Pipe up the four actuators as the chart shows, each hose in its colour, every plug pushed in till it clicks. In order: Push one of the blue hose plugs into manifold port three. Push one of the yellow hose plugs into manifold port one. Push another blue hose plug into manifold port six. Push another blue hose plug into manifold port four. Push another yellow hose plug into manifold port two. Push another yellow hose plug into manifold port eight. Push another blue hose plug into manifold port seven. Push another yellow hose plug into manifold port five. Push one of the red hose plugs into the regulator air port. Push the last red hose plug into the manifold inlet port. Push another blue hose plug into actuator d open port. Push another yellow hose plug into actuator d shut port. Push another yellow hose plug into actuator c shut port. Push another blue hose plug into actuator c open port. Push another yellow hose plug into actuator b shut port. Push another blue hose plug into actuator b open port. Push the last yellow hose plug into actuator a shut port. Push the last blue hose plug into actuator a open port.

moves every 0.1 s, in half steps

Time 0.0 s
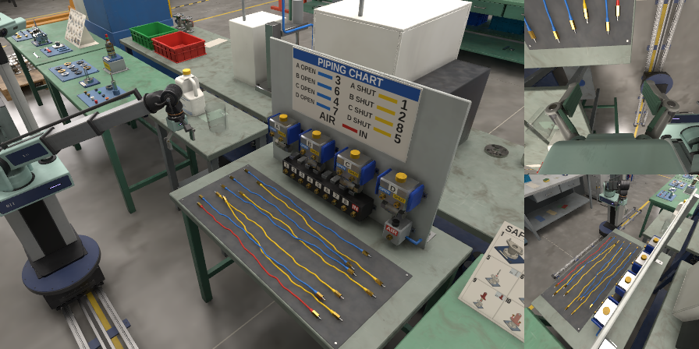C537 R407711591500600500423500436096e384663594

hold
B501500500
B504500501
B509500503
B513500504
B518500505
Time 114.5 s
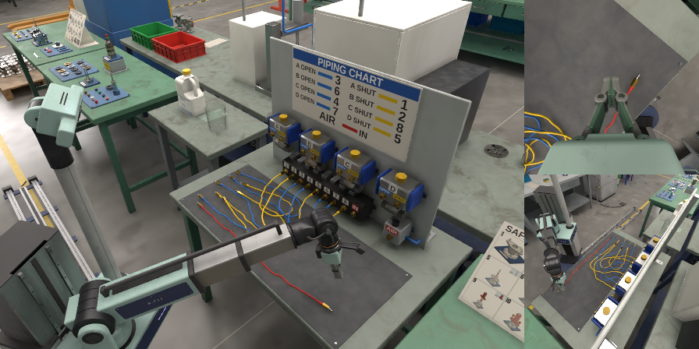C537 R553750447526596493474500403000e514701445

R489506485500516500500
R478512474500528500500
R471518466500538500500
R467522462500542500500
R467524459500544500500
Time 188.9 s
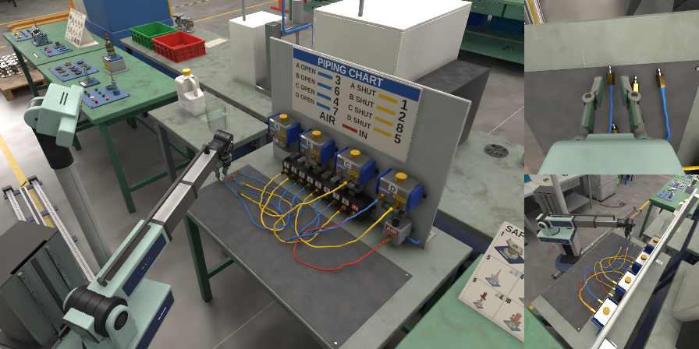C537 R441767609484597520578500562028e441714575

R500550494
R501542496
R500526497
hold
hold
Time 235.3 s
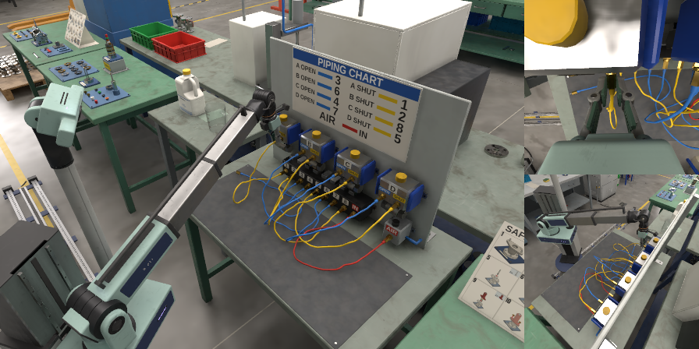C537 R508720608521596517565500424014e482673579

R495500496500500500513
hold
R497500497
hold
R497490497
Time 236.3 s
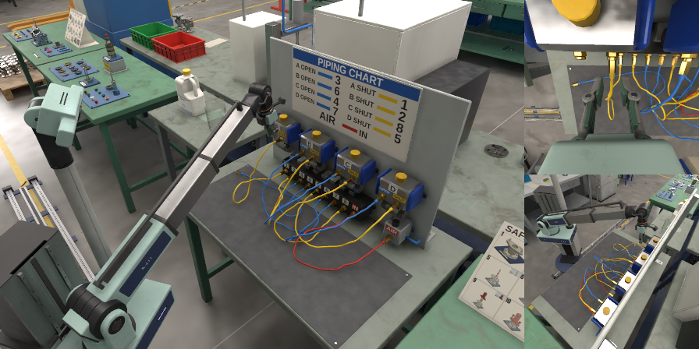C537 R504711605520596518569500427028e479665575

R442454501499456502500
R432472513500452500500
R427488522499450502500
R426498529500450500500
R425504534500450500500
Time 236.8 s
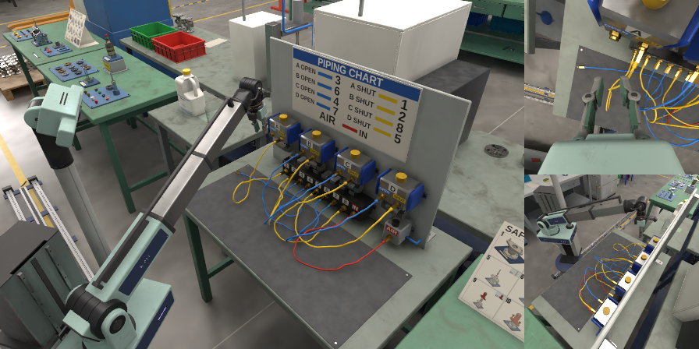C537 R491706607513596523588500452028e472660575

R426510535500450500500
R428516536500450500500
R429524535499450502500
R433534533499450502500
R440544531499450502500
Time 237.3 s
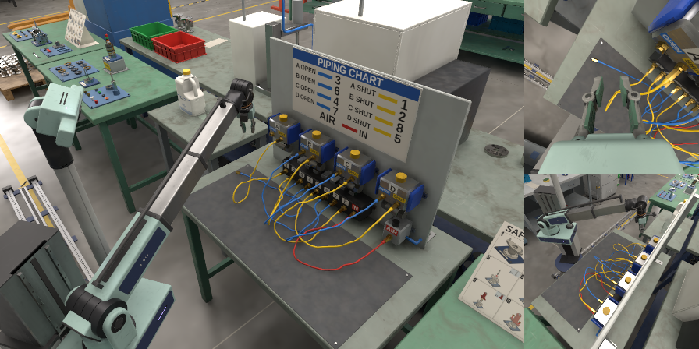C537 R476710615504597526599500487028e463663579

R447554529500450500500
R453560525500450500500
R461566519500450500500
R467572517502450501500
R473576514502450501500
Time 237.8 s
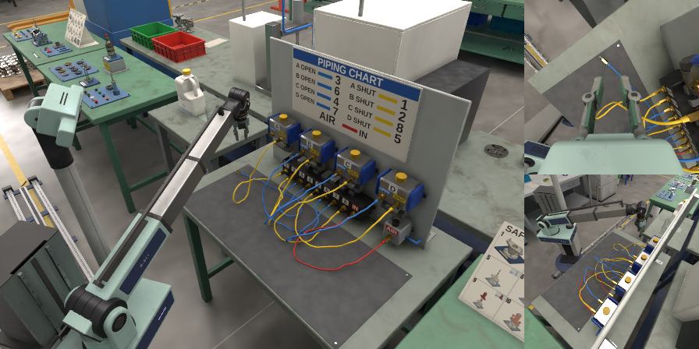C537 R468722619495597525598500521028e460673584

R477578512500450500500
R479580509500450500500
R482580509500450500500
R485580506500450500500
R488580505500450500500
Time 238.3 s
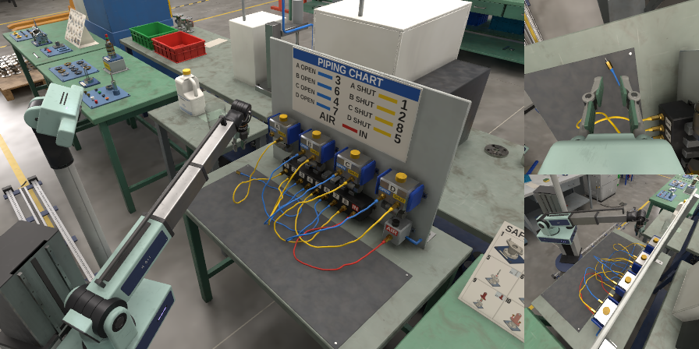C537 R464738621487597522585500552028e460687587

R490580502500450500500
R493580502500450500500
R496580502500450500500
R496582502500450500500
R496576502500456500500
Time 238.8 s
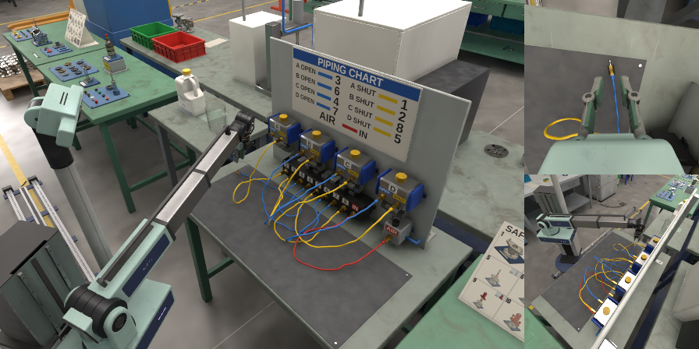C537 R463752622481597517566500576028e462701590

R497570500500468500500
R498552499500480500500
hold
hold
R500504500
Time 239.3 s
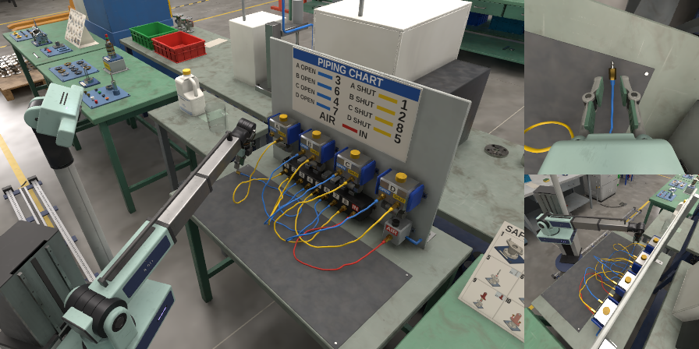C537 R463762622478597514553500585028e463710592

hold
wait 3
R502516501500502500500
R500532503500504500500
R500550503500506500500
R499556504
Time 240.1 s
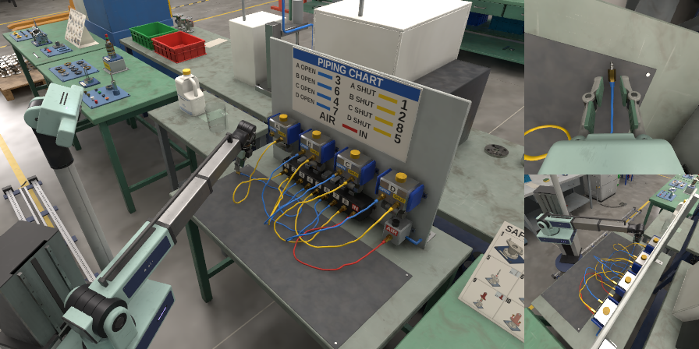C537 R463765622479597515555500584028e463713592

R500552503
R500540503
R500524500
hold
R500506500
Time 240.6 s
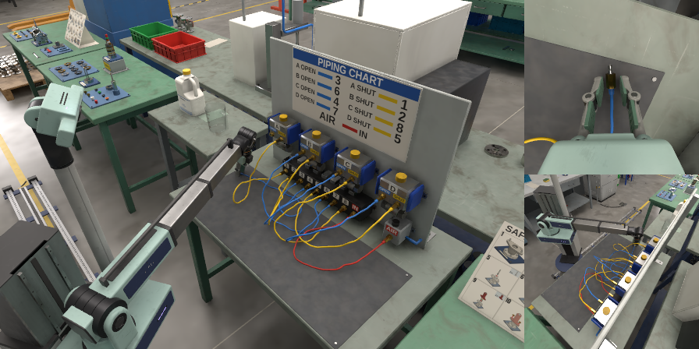C537 R463773622479597515556500583028e463720592

R500502500500500500472
hold
hold
hold
hold
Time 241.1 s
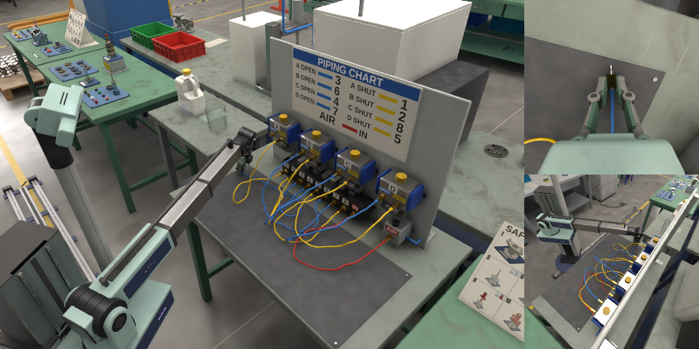C537 R463773622479597515556500583014e463720592

hold
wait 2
R500482500
R500462500500504500500
R500440500500516500500
R501430498500530500500
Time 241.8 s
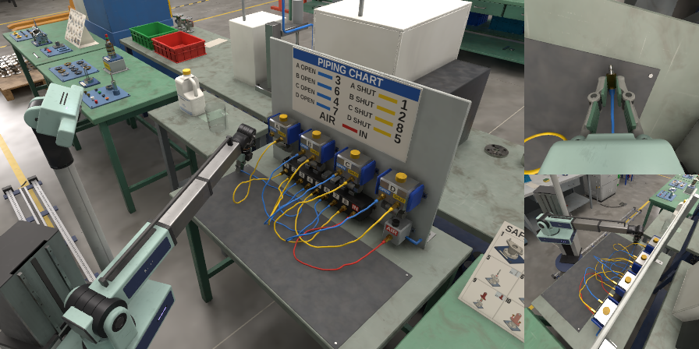C537 R463767622479597516559500581014e463716591

R501424498500542500500
R501422496500548500500
R501422496500550500500
R502422494500550500500
R504424493500550500500
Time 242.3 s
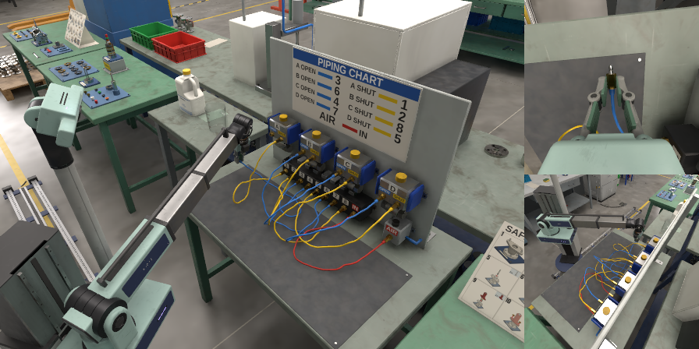C537 R463754622485597521579500561014e460703588

R504424493500550500500
R503424490502550501500
R505424488502550501500
R506424484500550500500
R507426480500550500500
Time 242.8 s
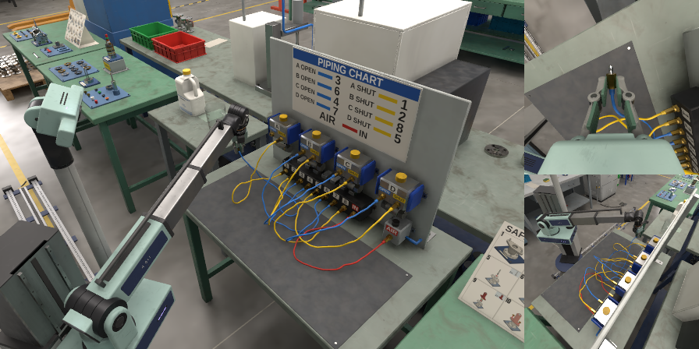C537 R464737619493596525596500527014e457690584

R506426477500550500500
R509428474500550500500
R511430468500550500500
R512434463500550500500
R514438455500550500500
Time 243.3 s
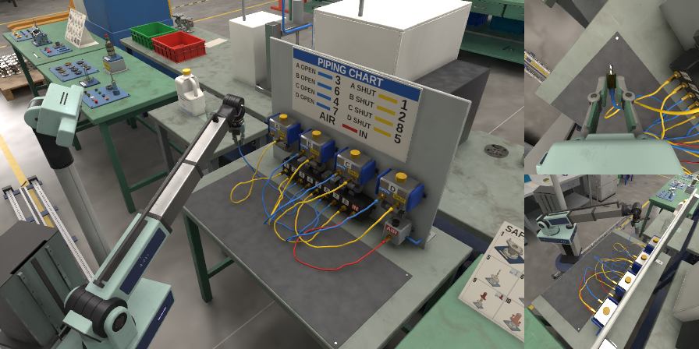C537 R466724613502596527600500494014e454678578

R517444452500550500500
R521448447500550500500
R528452448500550500500
R540458455500550500500
R553466468500550500500
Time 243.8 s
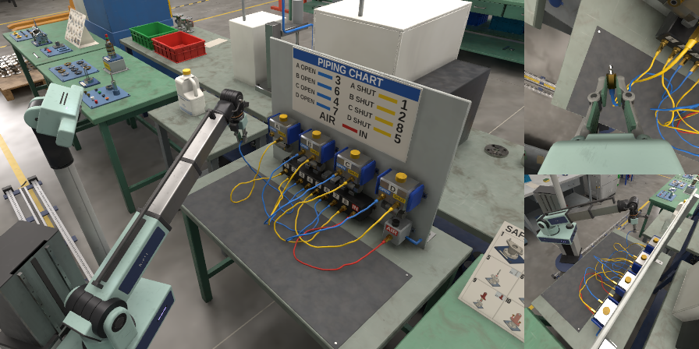C537 R471714604511596525592500461014e454669570

R559484492500550500500
R562502513500550500500
R560516532500550500500
R559522539500550500500
R558526546500544500500
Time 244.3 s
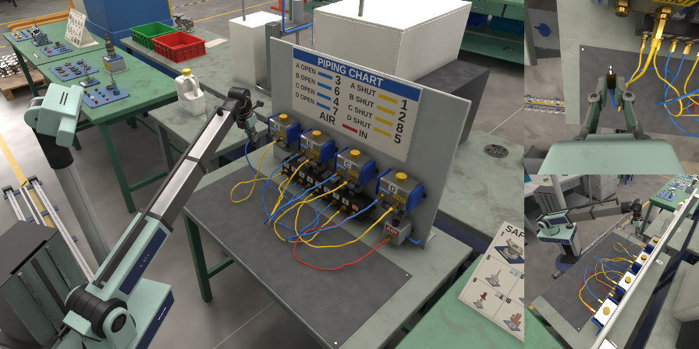C537 R483715607518596520574500433014e460668574

R558528546500536500500
R552528544
R544526537500512500500
R529516524
hold
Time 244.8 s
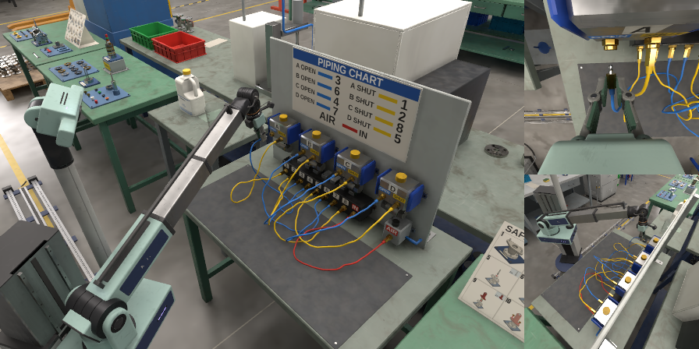C537 R491720614520596517565500424014e468672584

hold
hold
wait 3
R506500505
R512500510498500499500
R518500515
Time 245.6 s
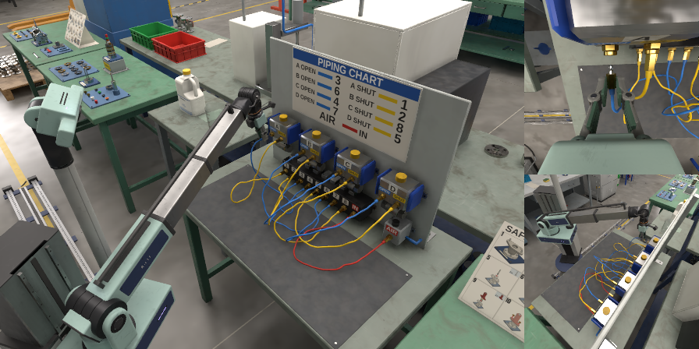C537 R493720616521596517565500424014e469673585

R520500517
R520500517
R518500515
R517500514
R517500514501500498500
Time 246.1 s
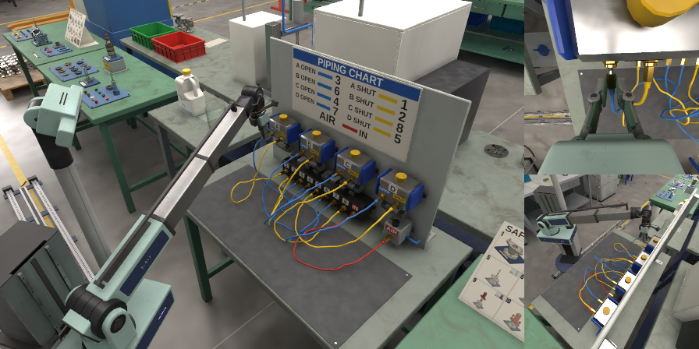C537 R496720618521596517565499424014e472673588

hold
hold
hold
R512502510
R515502513503500497500
R518502515
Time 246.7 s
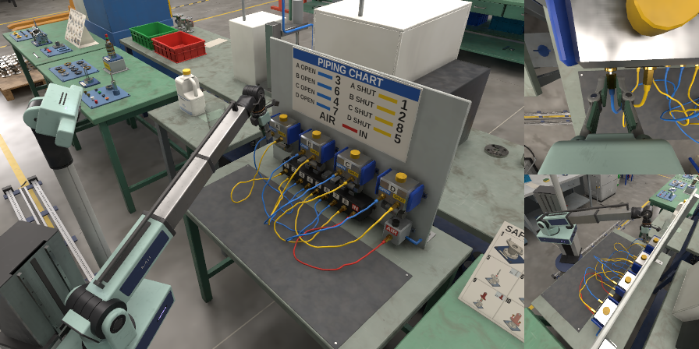C537 R497720619521596517565499424014e474673589

R520502517
R520502517
hold
hold
R508502506
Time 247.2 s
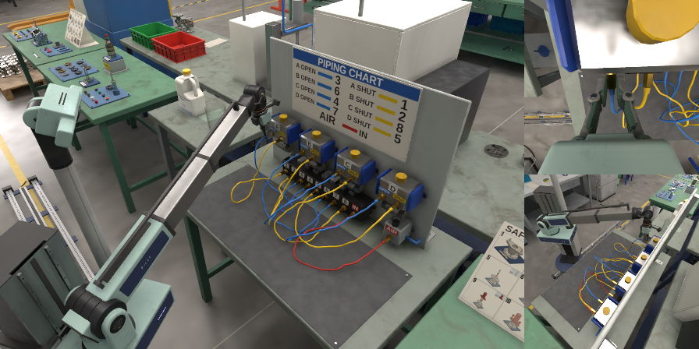C537 R498720620520596517565499424014e475673590

R503502503501502498500
R498502499
R497502497
hold
R498500496500500500500
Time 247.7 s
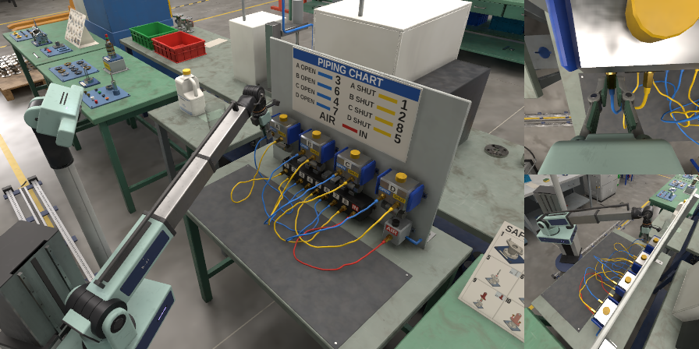C537 R498720620521596517564500423014e474673589

hold
hold
R498500496500500500513
hold
hold
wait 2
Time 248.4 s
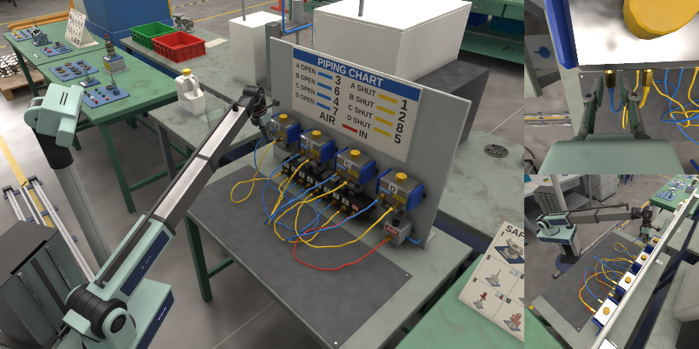C537 R498720619521596517564500423028e473673589

hold
R497498500
R493482496
R488462490
R475436479
R463420469
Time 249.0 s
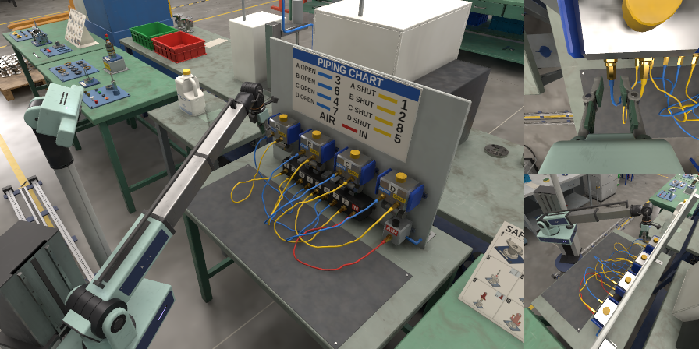C537 R496714617521596517564500423028e472669588

R442418451
R423428433499500502540
R408442420499500502540
R400454414500500500540
R403464419500500500540
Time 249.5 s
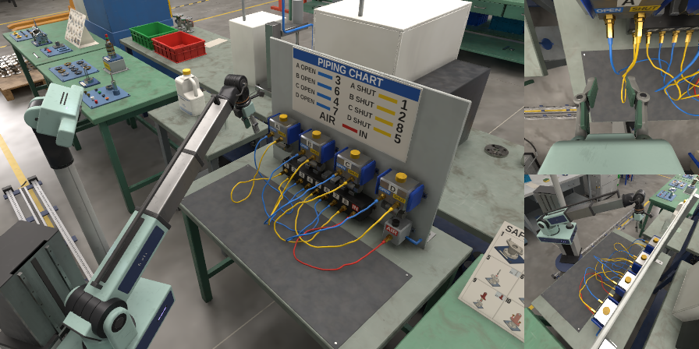C537 R480701604521596517564500423060e459657576

R411474425500500500540
R429480438500500500526
R446486452
R465492470
hold
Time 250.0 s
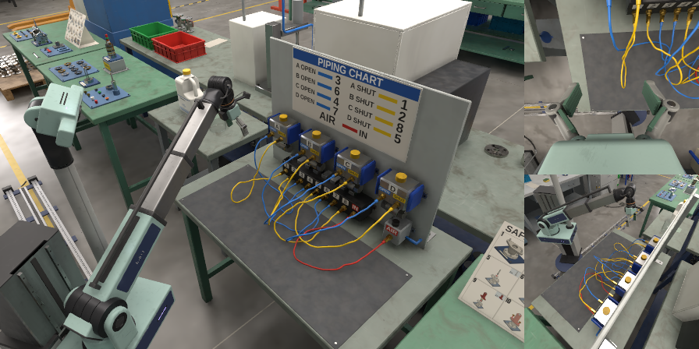C537 R468698594521596518564500424096e446654564

hold
hold
hold
hold
hold
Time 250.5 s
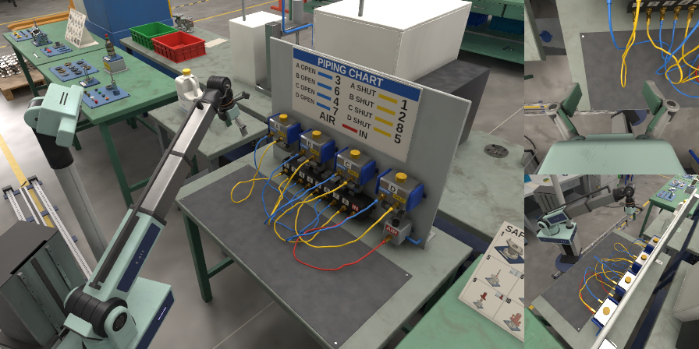C537 R467698594521596518564500424096e445654563

hold
hold
hold
hold
hold
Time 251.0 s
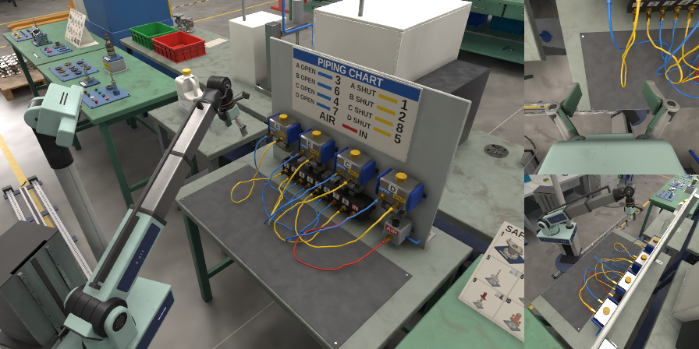C537 R467698594521596518564500424096e445654563

done
